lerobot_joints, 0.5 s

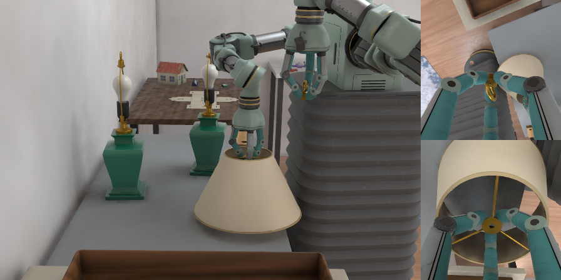R joints 82 -3 -98 101 -131 101 105, 361 109 911, 0 0 -100, -86 51 0, 18, tips 0 -16 146, 15 8 146, -16 9 147. L joints 120 85 -84 124 -140 163 -24, 289 432 1173, 0 1 -100, 100 8 0, 11, tips 0 13 146, 11 -7 146, -13 -8 146. Torso joints 413. Base. Camera 585 1551 1421, -8 -95 -30, -100 8 1
{"right_j1.pos": 82.1, "right_j2.pos": -2.9, "right_j3.pos": -98.2, "right_j4.pos": 101.0, "right_j5.pos": -130.8, "right_j6.pos": 100.8, "right_j7.pos": 104.5, "right_grip.pos": 13, "right_thumb_x.pos": 0.0, "right_thumb_y.pos": -15.9, "right_thumb_z.pos": 146.2, "right_index_x.pos": 14.9, "right_index_y.pos": 8.0, "right_index_z.pos": 145.9, "right_middle_x.pos": -15.7, "right_middle_y.pos": 8.9, "right_middle_z.pos": 146.5, "left_j1.pos": 120.1, "left_j2.pos": 84.6, "left_j3.pos": -84.1, "left_j4.pos": 123.6, "left_j5.pos": -140.0, "left_j6.pos": 162.9, "left_j7.pos": -23.8, "left_grip.pos": 8, "left_thumb_x.pos": 0.0, "left_thumb_y.pos": 13.1, "left_thumb_z.pos": 145.7, "left_index_x.pos": 10.6, "left_index_y.pos": -6.7, "left_index_z.pos": 146.1, "left_middle_x.pos": -13.0, "left_middle_y.pos": -7.7, "left_middle_z.pos": 145.6, "t1.pos": 412.9, "forward.pos": 0.0, "left.pos": 0.0, "turn_left.pos": 0.0}

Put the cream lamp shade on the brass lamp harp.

{"right_j1.pos": 86.2, "right_j2.pos": -0.6, "right_j3.pos": -95.6, "right_j4.pos": 102.9, "right_j5.pos": -127.4, "right_j6.pos": 102.9, "right_j7.pos": 102.4, "right_grip.pos": 12, "right_thumb_x.pos": 0.0, "right_thumb_y.pos": -15.8, "right_thumb_z.pos": 146.1, "right_index_x.pos": 14.0, "right_index_y.pos": 7.9, "right_index_z.pos": 145.8, "right_middle_x.pos": -15.3, "right_middle_y.pos": 8.5, "right_middle_z.pos": 146.2, "left_j1.pos": 120.1, "left_j2.pos": 84.6, "left_j3.pos": -84.1, "left_j4.pos": 123.6, "left_j5.pos": -140.0, "left_j6.pos": 163.0, "left_j7.pos": -23.8, "left_grip.pos": 0, "left_thumb_x.pos": -2.0, "left_thumb_y.pos": 1.2, "left_thumb_z.pos": 139.0, "left_index_x.pos": -6.3, "left_index_y.pos": -0.7, "left_index_z.pos": 136.3, "left_middle_x.pos": 5.2, "left_middle_y.pos": 4.2, "left_middle_z.pos": 133.6, "t1.pos": 413.0, "forward.pos": 0.1, "left.pos": 0.1, "turn_left.pos": 0.0}
